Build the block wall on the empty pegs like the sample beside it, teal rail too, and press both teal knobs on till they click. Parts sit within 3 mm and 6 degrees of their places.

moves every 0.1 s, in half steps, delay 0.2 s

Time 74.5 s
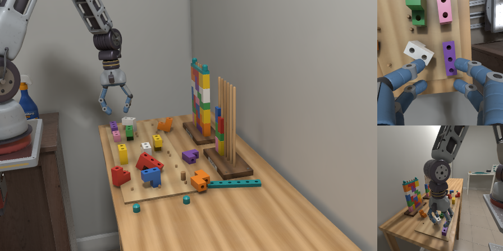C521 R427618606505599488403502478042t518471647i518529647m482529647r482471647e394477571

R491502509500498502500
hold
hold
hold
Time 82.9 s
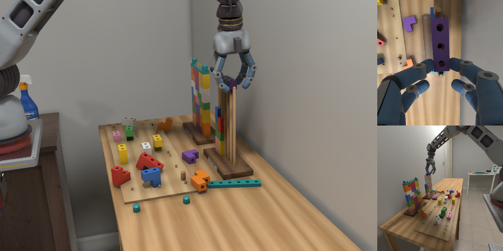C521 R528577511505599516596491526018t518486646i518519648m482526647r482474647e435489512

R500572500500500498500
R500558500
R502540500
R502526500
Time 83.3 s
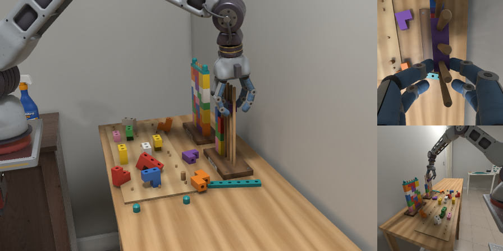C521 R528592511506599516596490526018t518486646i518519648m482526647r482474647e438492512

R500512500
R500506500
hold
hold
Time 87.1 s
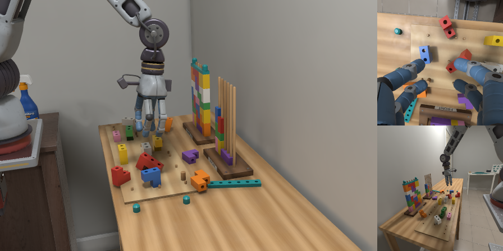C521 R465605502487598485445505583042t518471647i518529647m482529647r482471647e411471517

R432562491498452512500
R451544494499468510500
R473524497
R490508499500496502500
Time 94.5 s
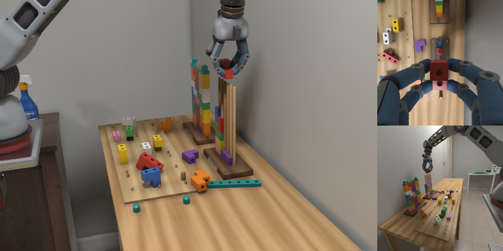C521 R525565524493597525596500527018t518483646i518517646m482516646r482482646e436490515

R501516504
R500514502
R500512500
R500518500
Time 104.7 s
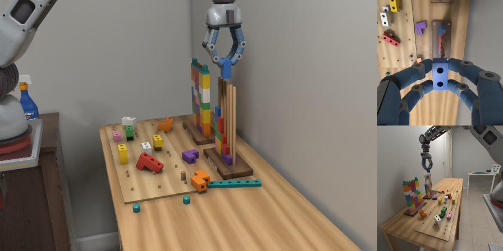C521 R525560525500600500596500528018t518484646i518518646m482517647r482483646e430484523

R500500500500500498500
hold
hold
R500506502498498500500
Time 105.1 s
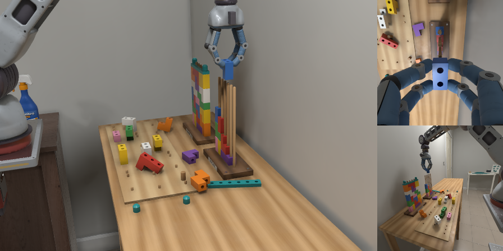C521 R525560525501600500596499528018t518484646i518518646m482517647r482483646e431484523

R500510502496496501500
R500514502
R500514500
R500514500498500500500
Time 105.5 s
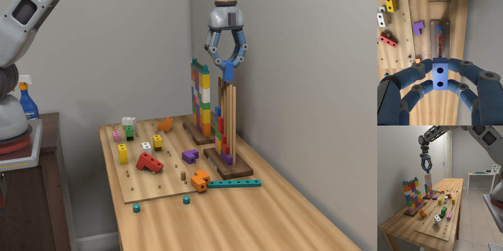C521 R525562525500600499596500529018t518484646i518518646m482517647r482483646e431485523

R500516500
R500522500
R500528498
R502532500
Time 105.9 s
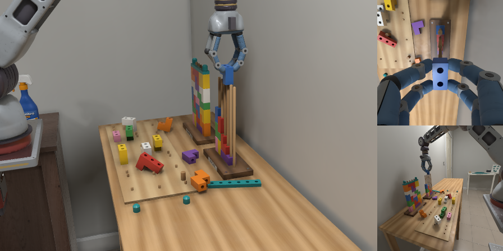C521 R525565525500600498596500529018t518484646i518517646m482517647r482483646e432485523

R502536500
R502554500
R500574498
R500588498
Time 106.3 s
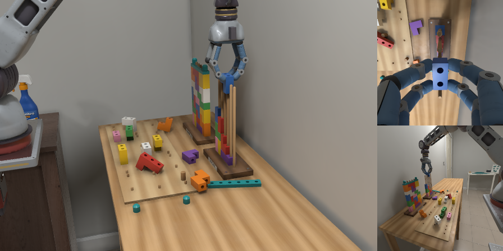C521 R525572525500600498596500529018t518484646i518517646m482517647r482483646e433487523

R500584498
R502568500
R502552500
R502534498
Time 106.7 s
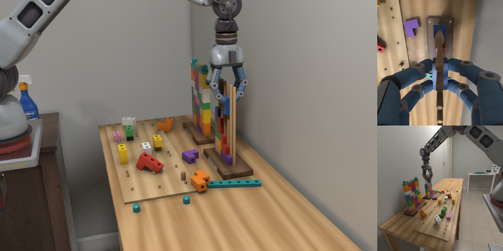C521 R525589525500600498596501529018t519484646i518517646m482517647r482483646e437491523

R500524498
hold
hold
R502498500
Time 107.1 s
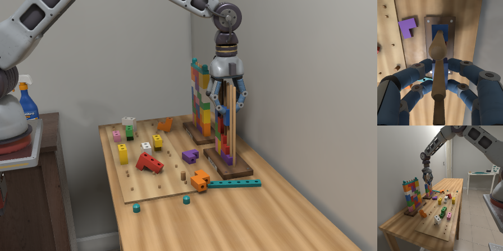C521 R525594525500600498596501529018t519484646i518517646m482517647r482483646e439492524

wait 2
Rt500506498i500492498m500491497r500508497
Rt500499500i500499500m500499500r500501500
Ri500501500m500501500r500499500
hold
Rt500500499i500501500m500501500r500500499
Rt500499500r500499500
Rt500495500i500505500m500505500r500495500
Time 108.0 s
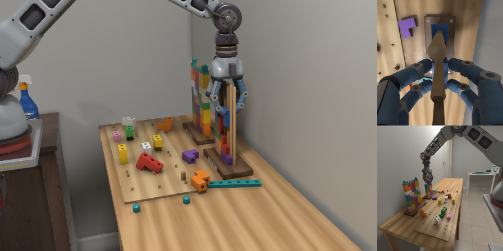C521 R525594525500600498596500529022t519482646i518519646m482518647r482481646e439492523

Rt500491500i500508500m500509500r500491500
R500500500t500489500i500511500m500511499r500489500
Rt500489500i500512500m500512499r500489500
Rt500490500i500512500m500512500r500489500
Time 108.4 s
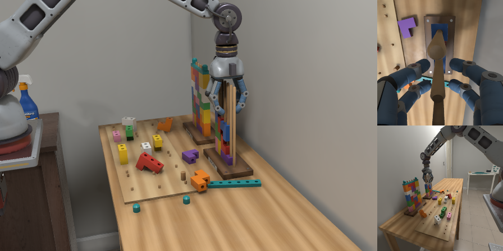C521 R525594525500600498596500529034t519475646i518525646m482524647r482475646e439492524

Rt500490500i500512500m500511500r500489500
Ri500507500r500493500
Rm500504500r500496500
hold
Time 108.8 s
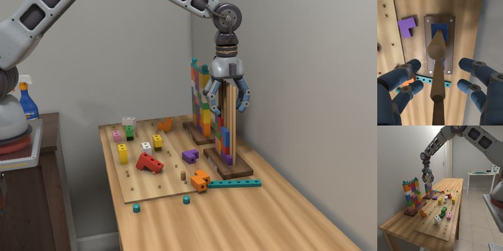C521 R525594525500600498596500529062t519461646i518539647m482538647r482461647e439492524

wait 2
R500498500
R500486500
R500466500
R500438500
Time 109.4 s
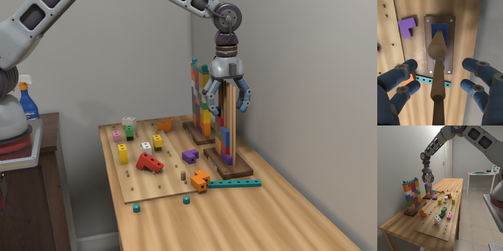C521 R525593525500600498596500529065t519459646i518541647m482540647r482459647e438492524

R500412500
R496394501
R492386503
R477394511500496500500
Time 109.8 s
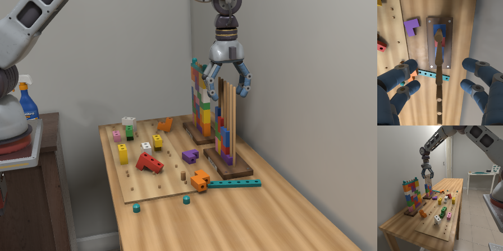C521 R525577525501600498596500529065t519459646i518541647m482540647r482459647e434487523

R459406524500490502500
R434438535500480502500
R417480543500472502500
R409520548500468500500
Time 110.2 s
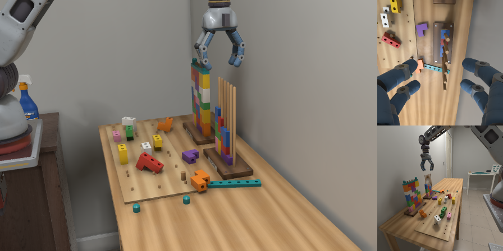C521 R517559529500600498593500536065t519459646i518541647m482540647r482459647e424479525

R411544548500464502500
R417554543500462502500
R421556541502462502500
R425554540502462500500
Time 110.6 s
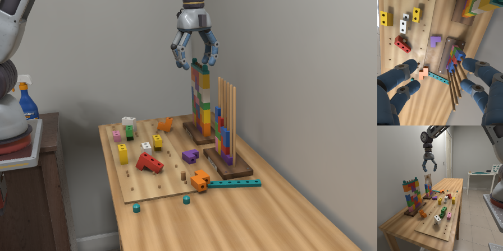C521 R498567539500600498580501560065t519459646i518541647m482540647r482459647e411471528

R428552538500462502500
R430552537500460502500
R432550535500460502500
R432550535500462500500
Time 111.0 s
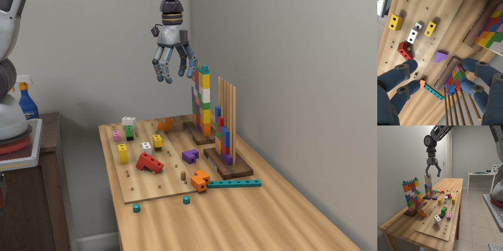C521 R483577547500600499561501579065t519459646i518541647m482540647r482459647e403468530

R432550535500462500500
R432550535502462502500
R432550535502462502500
R432550537502462500500
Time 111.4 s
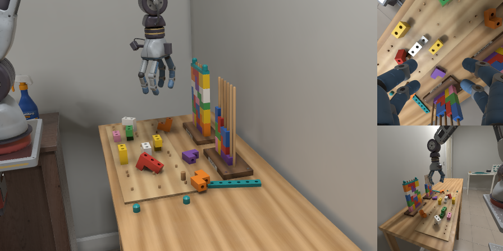C521 R471586553500600499541501591065t519459646i518541647m482540647r482459647e399466532

R430552537500462500500
R428554538500462502500
R427556540500460502500
R423558540502460500500
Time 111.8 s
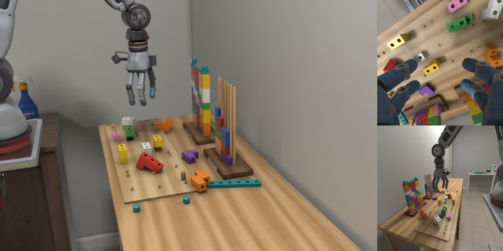C521 R457597560500600499515501599065t519459646i518541647m482540647r482459647e396466536

R419560543502462500500
R417560543500464500500
R417562545500466502500
R424554538500472502500
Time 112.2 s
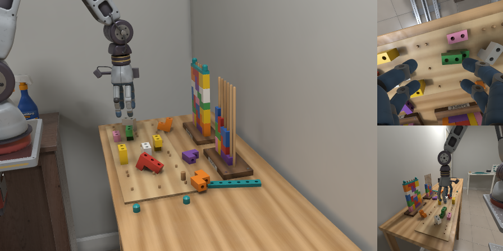C521 R441608568500600499488501599065t519459646i518541647m482540647r482459647e396467542

R443542530502480500500
R464524519502488500500
R485512508
hold
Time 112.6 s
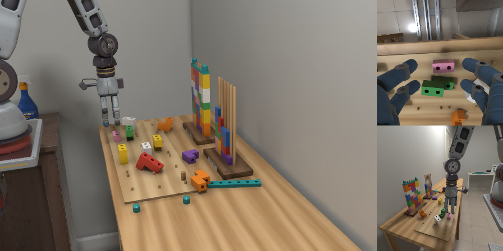C521 R428617575500600500473500596065t519459646i518541647m482540647r482459647e397469549

hold
hold
R500516500t500501500i500499500m500499500r500501500
R502534502t500506499i500492499m500492499r500508499
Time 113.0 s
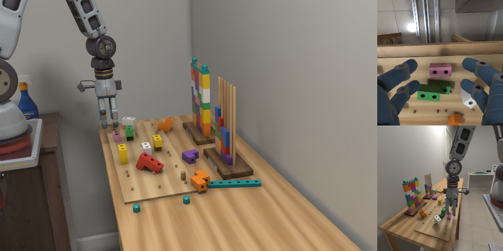C521 R428618575500600500473500596065t519459646i518541647m482540647r482459647e397469550

R502552502t500501500i500499500m500499500r500501500
R502556500t500504500i500494500m500494500r500506500
R500548498t500499501i500502501m500502501r500499501
R500530500r500499500
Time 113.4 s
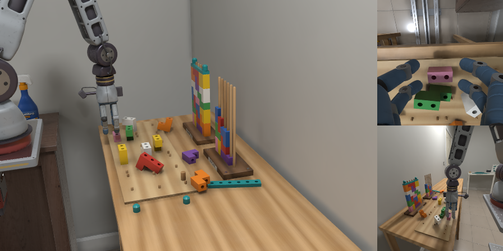C521 R429628575500600500473500596057t519463646i518536646m482536646r482464646e404474555

hold
R500504500i500501500m500501500
hold
hold
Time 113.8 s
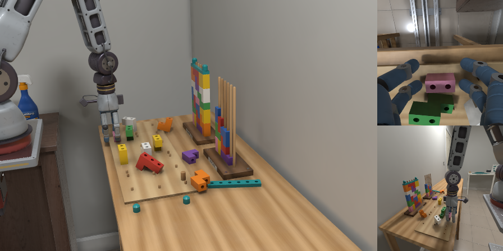C521 R429630575500600500473500596060t519462647i518538647m482538647r482462646e408477558

hold
Rm500488500r500512501
Rr500512501
Rr500509500
Rm500495499r500505499
Rm500491498r500508498
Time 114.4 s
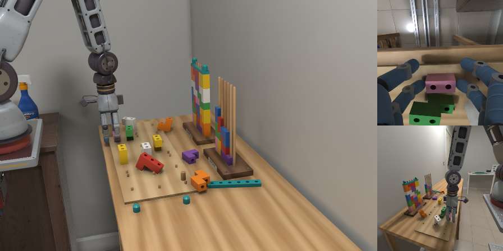C521 R429630575500600500473500596060t519462647i518538647m482530647r482470648e408477558

Rm500488497r500511497
Rm500486496r500513496
Rm500484496r500515496
Rm500484496r500516496
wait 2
R500476500
R506450497
R523422487
R545412476
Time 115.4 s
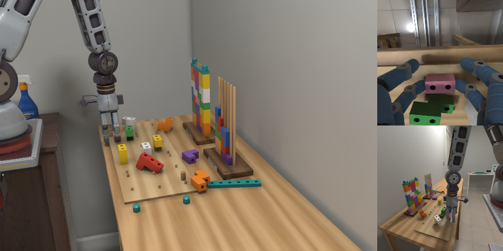C521 R429627575500600500473500596060t519462647i518538647m482529647r482471647e404474555

R566410463
R579422455
R586432450
R590438450
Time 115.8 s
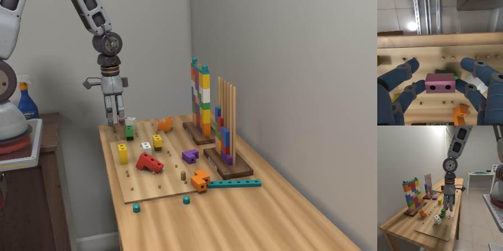C521 R438611569500600500473500596060t519462647i518538647m482529647r482471647e396467542

R592442448
R592444448
R592444448
R594444447
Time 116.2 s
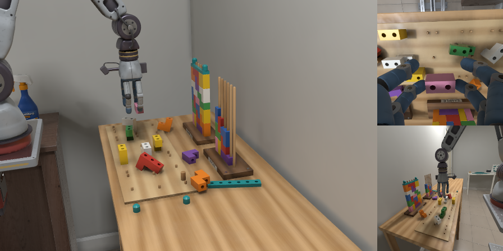C521 R456598559500600500473500596060t519462647i518538647m482529647r482471647e397466535

R594444447
R592444448
R592444448
R592444448
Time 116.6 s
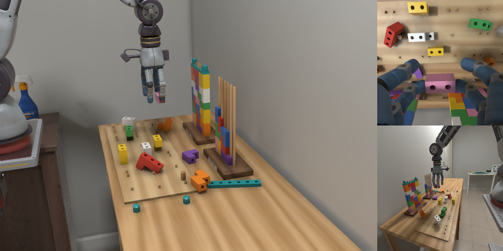C521 R477585548500600500473500596060t519462647i518538647m482529647r482471647e403468531

R592446448
R592444448500498498500
R592444448
R592444448
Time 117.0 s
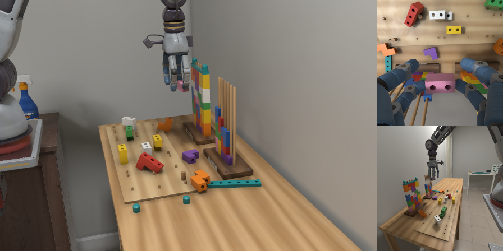C521 R494576538500600500473500596060t519462647i518538647m482529647r482471647e411471527

R594446447
R590454450
R569480461
R543508474
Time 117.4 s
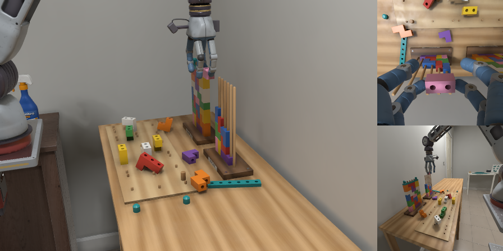C521 R512564528500600500472500596060t519462647i518538647m482529647r482471647e423478523

R519514489
hold
hold
hold
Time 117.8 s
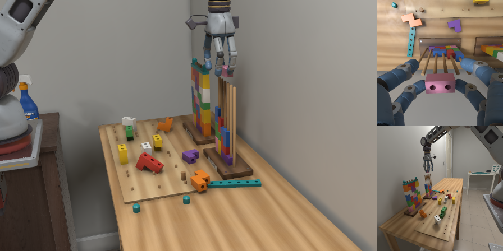C521 R520564523500600500472500596060t519462647i518538647m482529647r482471647e428482522

R498512502500502500500
R498522502
R498524502500502500500
R500518502
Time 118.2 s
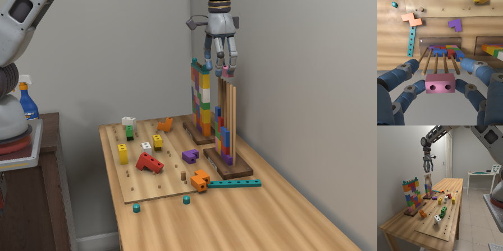C521 R520567524500600500473500596060t519462647i518538647m482529647r482471647e428482522

R500516500
R500516500
R500510500
hold
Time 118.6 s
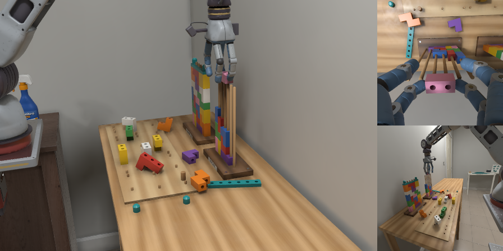C521 R520570524500600500473500596060t519462647i518538647m482529647r482471647e429483522

hold
hold
Rm500511500r500489500
Rm500513500r500487500
Rm500513500r500487500
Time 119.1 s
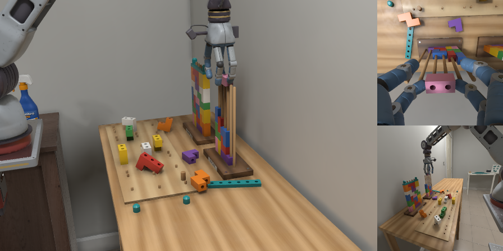C521 R520571524500600500473500596060t519462647i518538647m482530647r482470647e429483522

Rm500505500r500495500
Rm500498500r500502500
Rm500495500r500505500
hold
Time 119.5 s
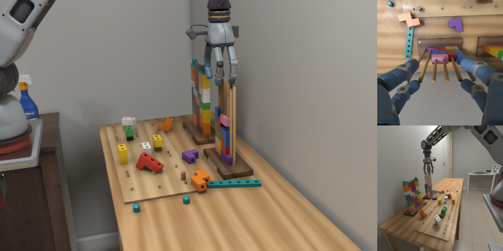C521 R520571524500600500473500596060t519462647i518538647m482540647r482460647e429483522

hold
hold
R490486499t500502500i500498500m500498500r500502500
R478476501498498498500t500505500i500495500m500495500r500505500
R458490503481490494500t500505500m500494500r500505500
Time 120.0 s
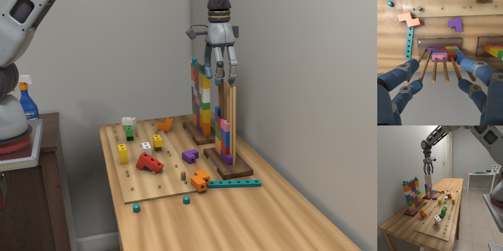C521 R520571524500600500473500596060t519462647i518538647m482536647r482463647e428482522

R444524507465480493500t500506500i500495500m500494500r500505500
R439540512452468488500t500505500i500494500r500504500
R446542507450460484500t500507499i500490498m500490498r500510498
R450538506451452482500t500502500i500498500m500499500r500502500
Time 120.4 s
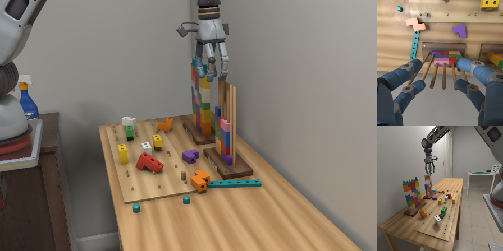C521 R511571524505599485465516592048t519468647i518533647m482530647r482469647e418476527

R454538504457448483500i500501500m500501500r500499500
R456536504463442483500i500502500
R458536501470438484500t500499500i500501500m500502500
R456534500478436487500
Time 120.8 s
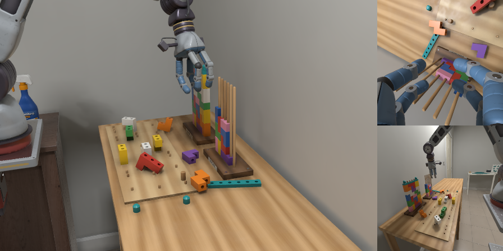C521 R501579525530586460439550562041t519472647i518529647m482528647r482472647e408470532

R455536498487434490500
R455536498497436496500
R457536498504440501500
R455538498517454506500
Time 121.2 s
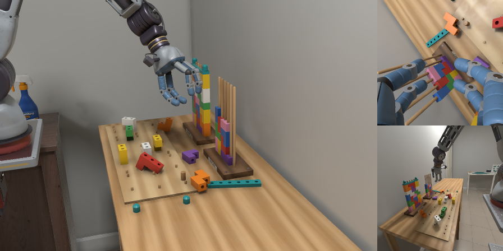C521 R494586525551580467425560529042t519471647i518529647m482529647r482471647e399466530

R449546497536470511500
R453542498543482517500
R464532499534490516500
R474524499522492515500
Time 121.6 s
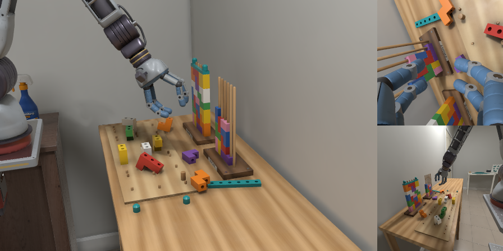C521 R483595526551586500415550516042t519471647i518529647m482529647r482471647e395464523

R478522499516494516500
R479520497514494516500
R482518498514492514500
R480520499514486514500
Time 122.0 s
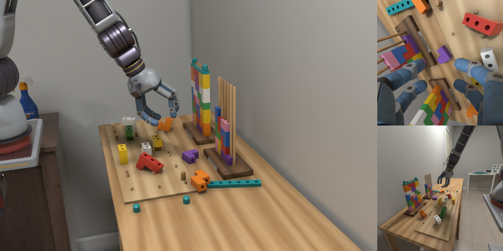C521 R478599526542590512410540518042t519471647i518529647m482529647r482471647e398465520

R470532502511470525500
R462542503506454533500
R460550505499444540500
R467550506495446539500
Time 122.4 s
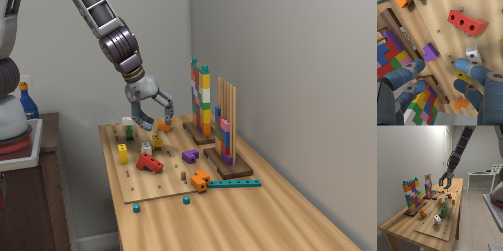C521 R471605527522594526403522503042t519471647i518529647m482529647r482471647e404468516

R479544507494460529500
R489534506494474517500
R495518505497488508500
hold
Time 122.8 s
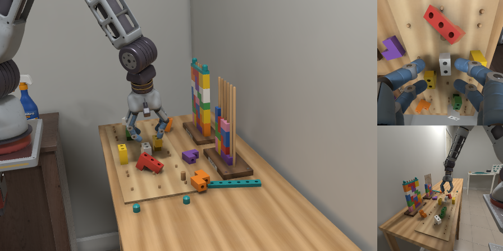C521 R466613527496597526403502476042t519471647i518529647m482529647r482471647e417474516

hold
R497514504t500501500i500499500m500499500r500501500
R493532507
R491552511t500506498i500492498m500491498r500508498
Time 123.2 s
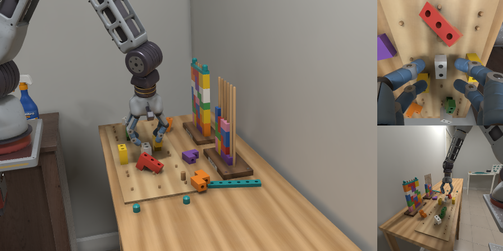C521 R465615528493597525404500472042t519471647i518529647m482529647r482471647e418475516

R492558513t500502500i500499500m500498500r500501500
R496546513t500503499i500497499m500496499r500504499
R499528508500502498500t500499501i500501501m500502501r500499501
hold
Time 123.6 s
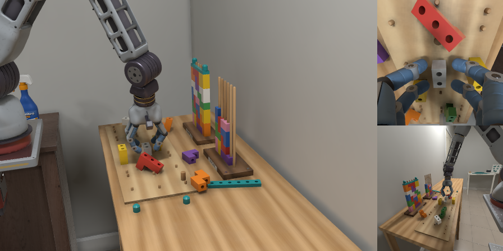C521 R463626530492597525404500472035t519475646i518525646m482524646r482475646e425480517

R500504500
hold
hold
hold
